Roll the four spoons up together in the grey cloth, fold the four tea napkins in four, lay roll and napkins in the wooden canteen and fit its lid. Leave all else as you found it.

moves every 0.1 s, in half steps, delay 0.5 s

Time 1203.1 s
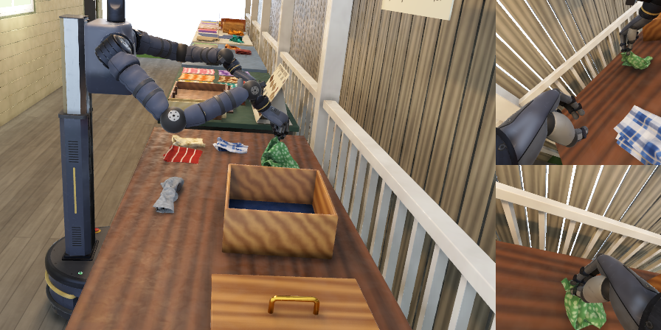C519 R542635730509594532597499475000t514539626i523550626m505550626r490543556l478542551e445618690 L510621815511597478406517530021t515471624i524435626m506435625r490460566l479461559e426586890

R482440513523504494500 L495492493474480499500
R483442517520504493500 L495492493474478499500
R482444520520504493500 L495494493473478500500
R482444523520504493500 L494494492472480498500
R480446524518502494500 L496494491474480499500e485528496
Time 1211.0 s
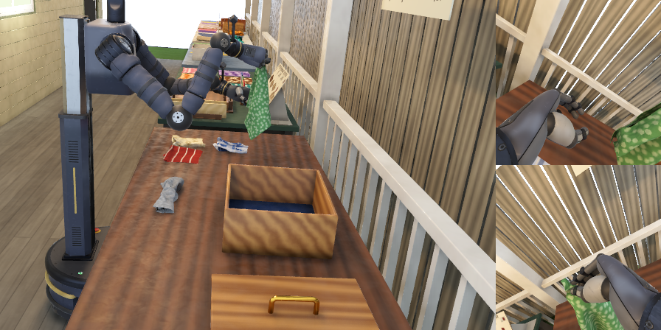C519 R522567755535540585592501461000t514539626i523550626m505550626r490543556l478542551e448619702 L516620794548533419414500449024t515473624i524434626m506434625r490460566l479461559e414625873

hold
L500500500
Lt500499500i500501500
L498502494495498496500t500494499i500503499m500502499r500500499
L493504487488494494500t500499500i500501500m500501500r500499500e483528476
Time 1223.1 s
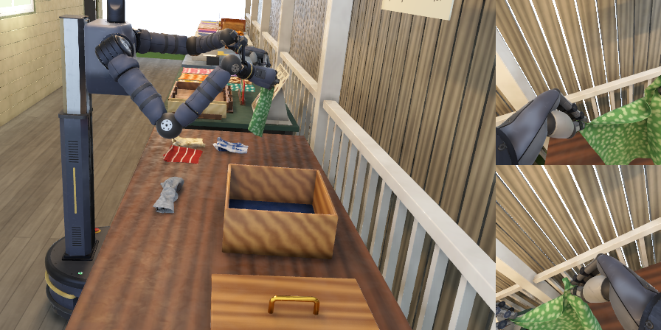C519 R531585743528541587595500469000t514539626i523550626m505550626r490543556l478542551e440625695 L525587794534586463406531486000t513459625i524453625m504451626r490457556l478458551e442574874

hold
hold
hold
hold
hold
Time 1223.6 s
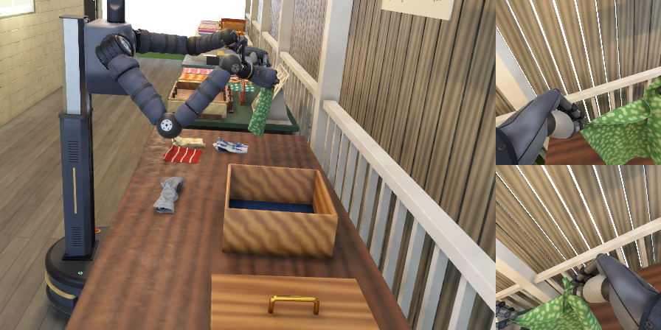C519 R531585743528541587595500469000t514539626i523550626m505550626r490543556l478542551e440625695 L525587794534586463406531485000t513459625i524453625m504451626r490457556l478458551e442574874

hold
hold
B500500498
B500500489
B500500475
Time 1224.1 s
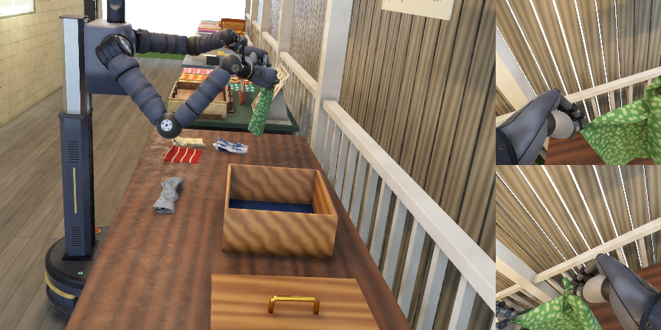C519 R531585743528541587595500469000t514539626i523550626m505550626r490543556l478542551e441625695 L525587794534586463406531485000t513459625i524453625m504451626r490457556l478458551e442574874

R499500496 L499500496 B500500460
R500500493 B500500447
R498500494 B500500438
R498500497 L499498496 B500500433
B500500430
R499498498 B500500430
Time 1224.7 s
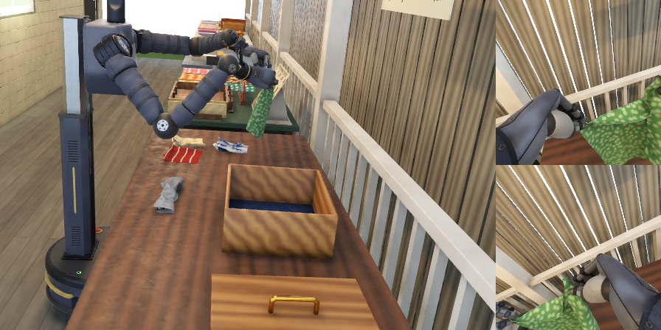C519 R530584738531541586594500466000t514539626i523550626m505550626r490543556l478542551e438625692 L526587788533586461406531489000t513459625i524453625m504451626r490457556l478458551e446574871

B500500433
B500500439
R500500503 B501500448
L500500503 B501500460
L501500504 B500500474
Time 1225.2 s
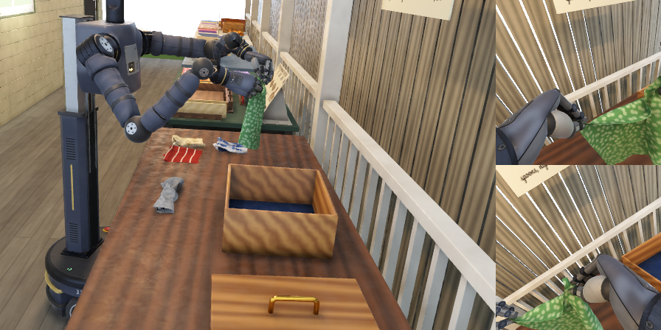C519 R514585694552541575582500442000t514539626i523550626m505550626r490543556l478542551e416625676 L524587743522586454406531514000t513459625i524453625m504451626r490457556l478458551e467574848

R503500505 L502500506 B500500488
R502498506 L502500506
hold
L501500502
hold
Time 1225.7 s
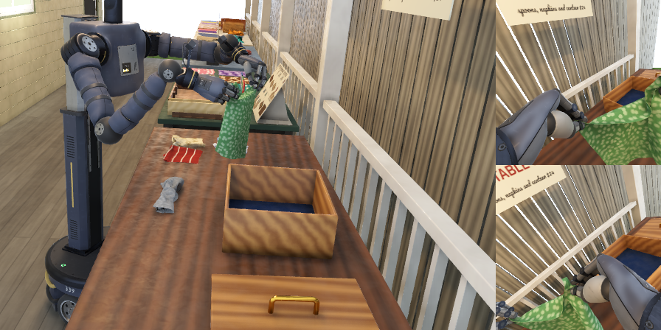C519 R496585664566541563569500427000t514539626i523550626m505550626r490543556l478542551e394625666 L515587711512586451411531533000t512459625i524453624m504451627r490457556l478458551e481574823

hold
hold
hold
hold
hold
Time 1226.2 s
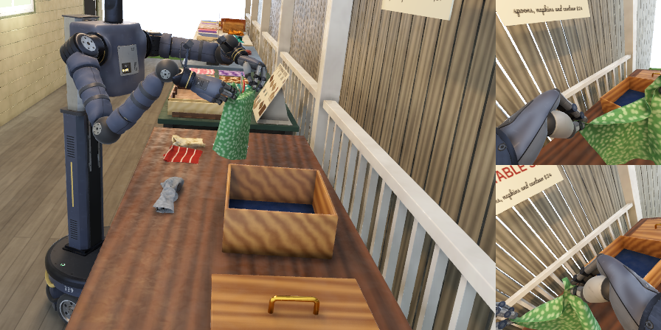C519 R495585664567541562568500427000t514539626i523550626m505550626r490543556l478542551e392625666 L515587710512586450411531534000t512459625i524453624m504451627r490457556l478458551e482574821

hold
hold
hold
hold
hold
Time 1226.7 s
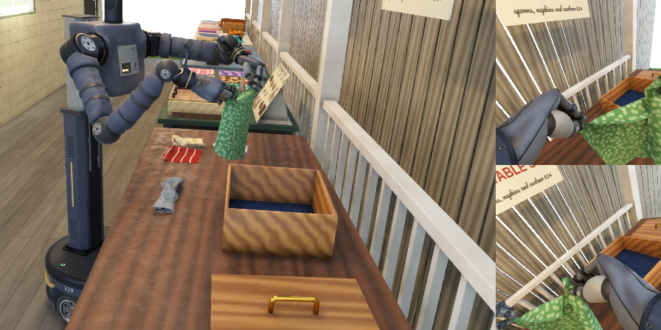C519 R495585664567541562568500427000t514539626i523550626m505550626r490543556l478542551e392625666 L515587710512586450411531534000t512459625i524453624m504451627r490457556l478458551e482574821

hold
hold
hold
hold
hold
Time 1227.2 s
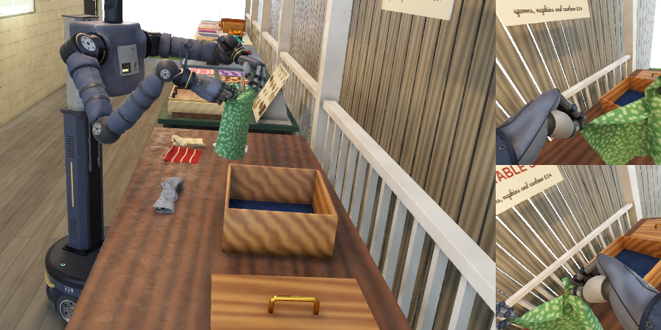C519 R495585664567541562568500427000t514539626i523550626m505550626r490543556l478542551e392625666 L515587710512586450411531534000t512459625i524453624m504451627r490457556l478458551e482574821

hold
hold
hold
hold
hold
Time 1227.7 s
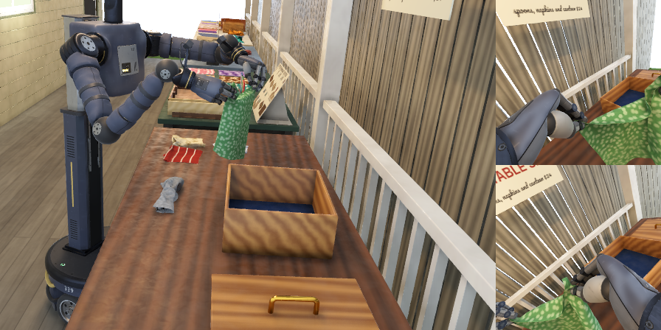C519 R495585664567541562568500427000t514539626i523550626m505550626r490543556l478542551e392625666 L515587710512586450411531534000t512459625i524453624m504451627r490457556l478458551e482574821

hold
hold
hold
hold
R501502504 L498496501502498499500
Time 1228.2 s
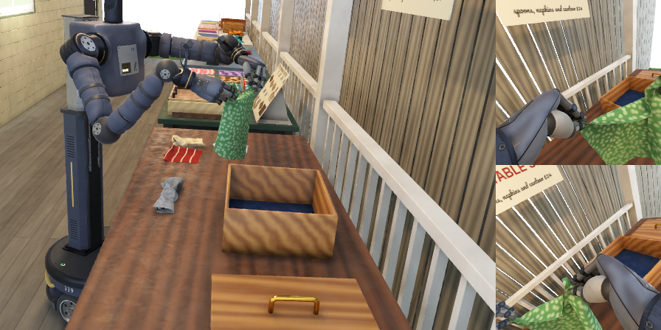C519 R495585664567541562568500427000t514539626i523550626m505550626r490543556l478542551e392625666 L515587710512586450411531534000t512459625i524453624m504451627r490457556l478458551e482574821

R500506507 L497490502505498497500
R501510512 L495484503508496494500
R502512516 L493480505509496491500
R501514519502502499500 L492476506510494490500
R502516523 L493472507515492490500
R503518528500502500500 L491470509516492488500
R503522528500502500500 L491468509517492486500
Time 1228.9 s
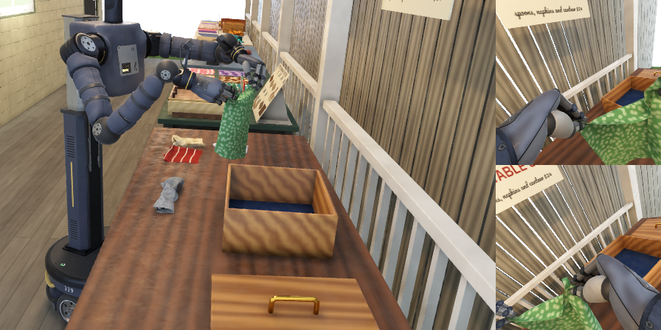C519 R495585665567541562568500426000t514539626i523550626m505550626r490543556l478542551e392625666 L515585711514587453411532533000t512459625i524453624m504451627r490457556l478458551e482573821

R502522530 L491468509518490484500
R504524534502502499500 L489468508517490486500
R504522534 L487470507516492488500
R503522535 L489472505516492488500
R503522535500502500500 L491474504515492487500e494464482
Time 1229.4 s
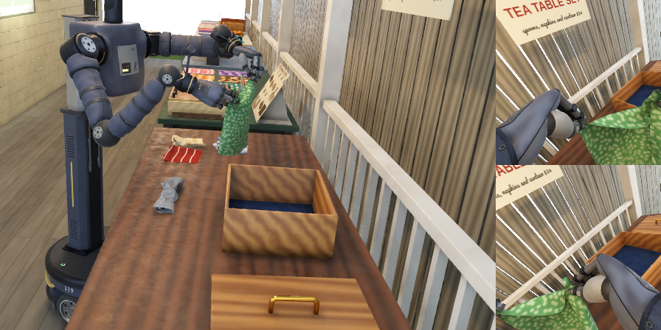C519 R496590671568540561567500425000t514539626i523550626m505550626r490543556l478542551e391629670 L513578713526590465413537532000t513459625i524453625m504451626r490457556l478458551e483567817

R504522534 L491478504513492488500
R504520534e488512511 L491478504513492491500
R503520532500502497500e483508497 L491480504513494491500
R501520529e487508502 L491482501513494491500
R501516526 L491484501510494490500
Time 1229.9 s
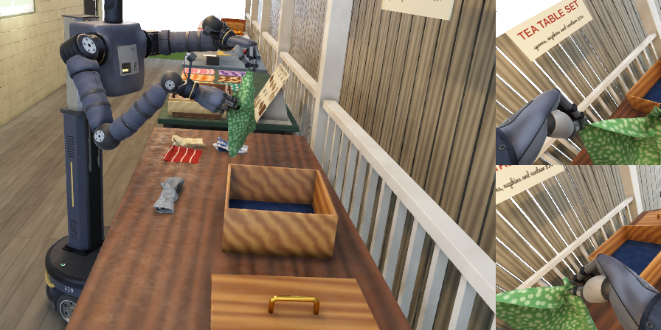C519 R497597680569539560566500425000t514539626i523550626m505550626r490543556l478542551e390634677 L511570716540590482415544531000t513459625i524453625m504451626r490457556l478458551e482558811

R504512522 L494486502507496493500
R504510519 L495490503507498495500
R500508514e496502505 L497492502505498497500
R500508510e494500495 L498494501505498497500
Re495498493
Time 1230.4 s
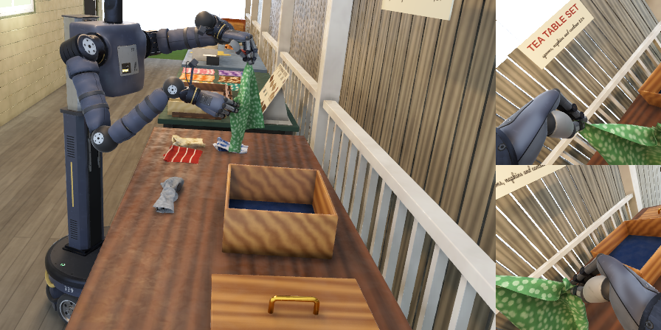C519 R498602689571538559564500423000t514539626i523550626m505550626r490543556l478542551e387637680 L509564717549587496418548531000t513458625i524453625m504451626r490457556l478458551e480550806

hold
L498498501
hold
hold
hold
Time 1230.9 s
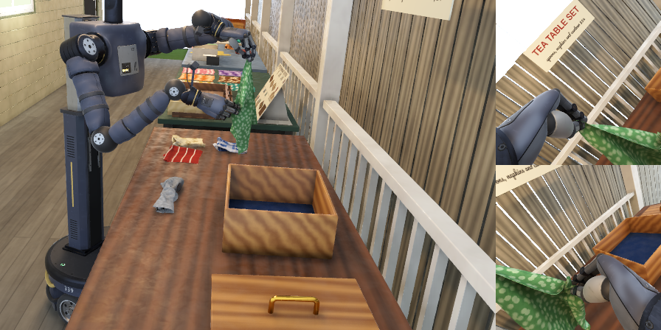C519 R499604693571538559564500424000t514539626i523550626m505550626r490543556l478542551e386638683 L508562718553585501419550531000t513458625i524453625m504451626r490457556l478458551e479547803

hold
L500498500
hold
hold
hold
